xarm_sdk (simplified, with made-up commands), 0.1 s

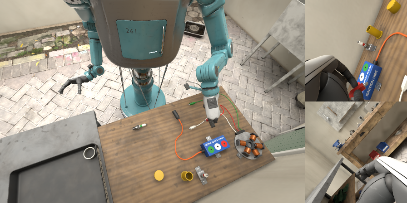R 190 -433 744, 99 -17 1, -17 -98 -7, 96, tips 15 -12 123, 21 106 124, 4 106 125. L 464 288 883, 14 34 -93, -99 3 -13, 1, tips 18 -35 106, 18 -57 108, 6 -45 61. Base. Camera 661 -16 1460, -47 8 -88, 8 100 5
right.set_servo_cartesian([189.8, -432.9, 744.4, -78.5, -86.0, -111.1])
right.set_gripper_position(850)
right.move_thumb(15.0, -12.0, 123.1)
right.move_index(21.2, 105.6, 124.3)
right.move_middle(4.0, 106.3, 125.3)
left.set_servo_cartesian([463.6, 288.2, 883.4, -171.8, 19.8, -89.0])
left.set_gripper_position(9)
left.move_thumb(18.2, -35.2, 106.0)
left.move_index(18.5, -57.0, 107.7)
left.move_middle(6.4, -45.5, 61.4)
base.move(0.0, 0.0, 0.0)

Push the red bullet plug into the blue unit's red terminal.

right.set_servo_cartesian([189.7, -433.0, 744.5, -78.6, -86.0, -111.0])
left.set_servo_cartesian([487.0, 306.1, 886.0, -171.2, 32.5, -91.7])
left.set_gripper_position(0)
left.move_thumb(18.6, -44.7, 100.9)
left.move_index(20.5, -47.1, 101.7)
left.move_middle(6.5, -45.0, 61.8)
base.move(0.0, -0.1, 0.0)
